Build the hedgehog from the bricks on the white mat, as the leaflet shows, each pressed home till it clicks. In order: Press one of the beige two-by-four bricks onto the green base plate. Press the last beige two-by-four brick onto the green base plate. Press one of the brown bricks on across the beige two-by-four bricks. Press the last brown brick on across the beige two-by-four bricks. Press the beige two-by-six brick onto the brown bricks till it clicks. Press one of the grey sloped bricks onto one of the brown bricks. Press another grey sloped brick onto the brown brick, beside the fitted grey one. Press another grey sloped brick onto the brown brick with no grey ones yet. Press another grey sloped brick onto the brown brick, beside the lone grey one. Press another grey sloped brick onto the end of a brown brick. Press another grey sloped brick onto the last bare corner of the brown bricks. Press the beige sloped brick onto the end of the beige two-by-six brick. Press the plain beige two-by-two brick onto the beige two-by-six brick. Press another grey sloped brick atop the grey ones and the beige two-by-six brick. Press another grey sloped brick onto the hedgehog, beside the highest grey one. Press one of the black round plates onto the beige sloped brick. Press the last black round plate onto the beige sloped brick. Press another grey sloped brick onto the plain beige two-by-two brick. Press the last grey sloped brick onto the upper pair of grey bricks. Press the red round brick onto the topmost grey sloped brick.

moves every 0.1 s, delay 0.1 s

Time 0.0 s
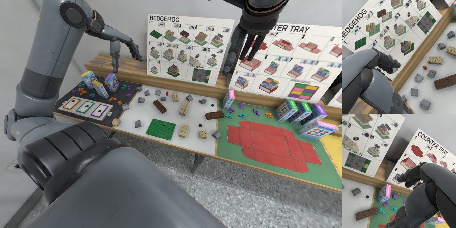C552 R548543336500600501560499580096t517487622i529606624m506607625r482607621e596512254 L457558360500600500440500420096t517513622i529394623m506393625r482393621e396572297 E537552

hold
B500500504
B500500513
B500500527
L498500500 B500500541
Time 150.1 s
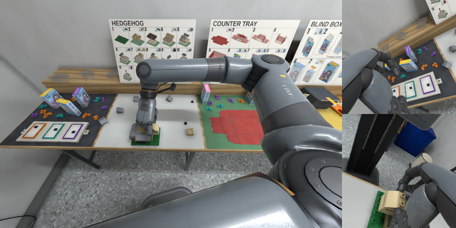C551 R481605317503600499476500403014t516525608i526566610m506545563r486542556e567546326 L387548291500600500525500403022t518480607i526427609m506456575r487460567e390533183 E486551

hold
R500504500
R500507500t504516494i498482490
R501509500
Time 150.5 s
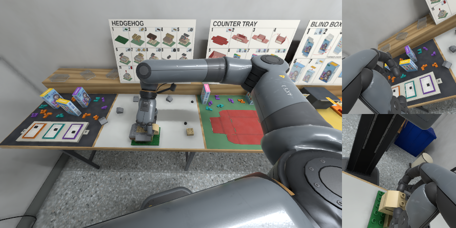C551 R481605317503600499476500403014t516525607i526567609m506545563r486542556e566547326 L387548291500600500525500403022t518480607i526427609m506456575r487460567e390533183 E486551

R501510499
R501510500
R500509500499501500500
hold
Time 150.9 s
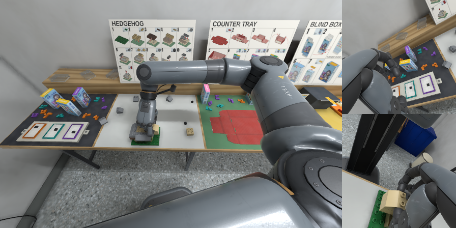C551 R481606318503600499476500403014t516525607i526567609m506545563r486542556e566547326 L387548291500600500525500403022t518480607i526427609m506456575r487460567e390533183 E486551

hold
R500505500t501508498i499490497e499498501
R500501500t501500500i500499500
Rt500499500i500501500
R500501499t500498500i500502500
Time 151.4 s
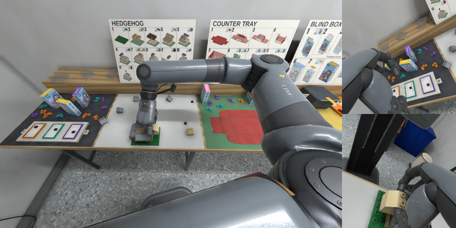C551 R481606317503600499476499403015t516524607i526567609m506545563r486542556e567546326 L387548291500600500525500403022t518480607i526427609m506456575r487460567e390533183 E486551

Rt500497500i500502500
Rt500496501i500503500
R500499500t500493501i500506500m500499504r500499504
R500497500t501495500m500499507r500498506
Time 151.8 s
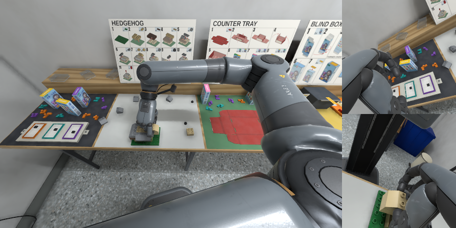C551 R481606317503600498476499403020t516521608i526570609m506545564r486542556e567546326 L387548291500600500525500403022t518480607i526427609m506456575r487460567e390533183 E486551

R500489500t501498500m500499509r500498508
R502482500m500500506
R509479501t500501500m500500504r500500504
R518481502500499500500m500501502
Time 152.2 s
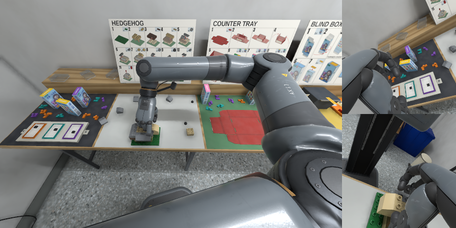C551 R482601317503600498476499403025t517517608i526574609m506543573r487540565e569544325 L387548291500600500525500403022t518480607i526427609m506456575r487460567e390533183 E486551

R530486502500497500500m500500502r500500502
R542493503500497501500e534491487
R550499504500496501500m500500501e540490482
R553503503500495500500
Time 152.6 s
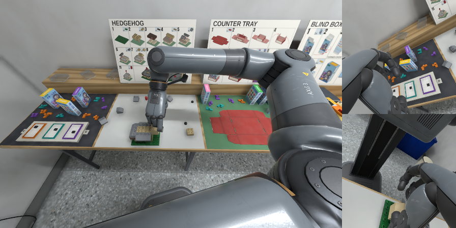C551 R496595318502600499479499402025t517518608i526575609m506543575r487540567e583540320 L387548291501600500525500403022t518480607i526427609m506456575r487460567e390533183 E486551

R553509503500495500500
R551516503500496500500
R540524503500497500500
R528529502500497500500
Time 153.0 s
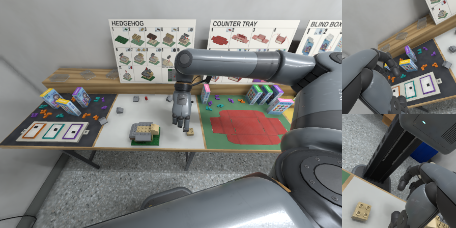C551 R518601320501600500485500401025t517518608i526575609m506544575r487540567e598540310 L387548291501600500525500403022t518480607i526427609m506456575r487460567e390533183 E486551

R515527501
R506520500
R501511500
hold
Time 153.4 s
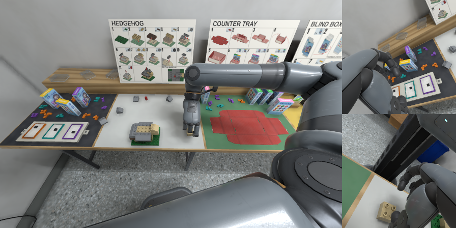C551 R524611320501600499487499401025t517518608i526575609m506544575r487540567e600543309 L387548291500600500525500403022t518480607i526427609m506456575r487460567e390533183 E486551

hold
hold
R497511503e497501503
R495520505501500501500
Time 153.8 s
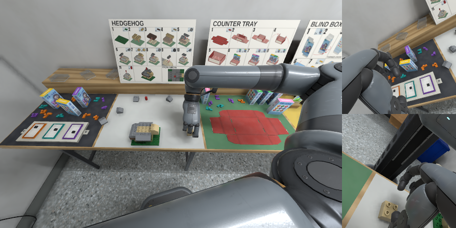C551 R524612321501600500487500401025t517518608i527575609m506544575r487540567e600543309 L387548291500600500525500403022t518480607i526427609m506456575r487460567e390533183 E486551

R496520504
R498516501
R500512500
R500507500
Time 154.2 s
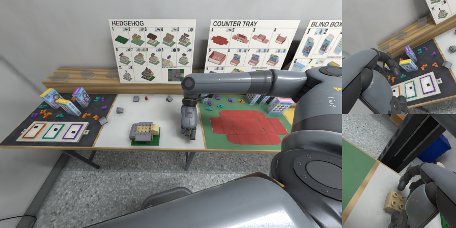C551 R523620322500600500488500401025t517518608i526575609m506544575r487540567e597547311 L387548291500600500525500403022t518480607i526427609m506456575r487460567e390533183 E486551

R500503500
hold
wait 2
R500500500t500505500i499495500
hold
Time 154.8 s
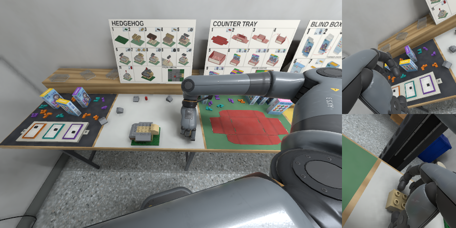C551 R523621322500600500488500401024t517518608i526574609m506544575r487540567e597547311 L387548291500600500525500403022t518480607i526427609m506456575r487460567e390533183 E486551

Ri499495500
Rt500503500i499495500
Ri499495500
Rt500502500i500497500
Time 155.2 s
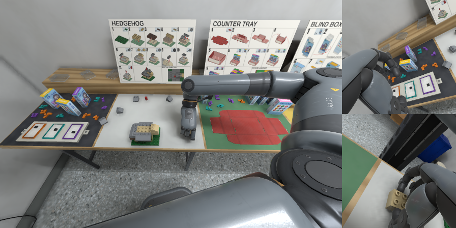C551 R523621322500600500488500401016t517523608i526568609m506544575r487540567e597547311 L387548291500600500525500403022t518480607i526427609m506456575r487460567e390533183 E486551

Rt501503498i500495497m500500499r500500499
Rt501510496i499490494m500500497r500500497
Rt502515495i499485492
Rm500500497r500500497
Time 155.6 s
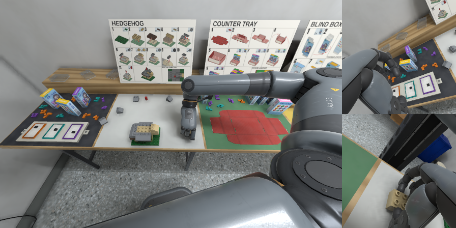C551 R523621322500600500488500401014t517524607i526566608m506544573r487540564e597547311 L387548291500600500525500403022t518480607i526427609m506456575r487460567e390533183 E486551

R500496500t502516495i499483493m500500497r500500497
R500489500m500500497r500500497
R500479500i499483492m500500497r500500497
R498470499
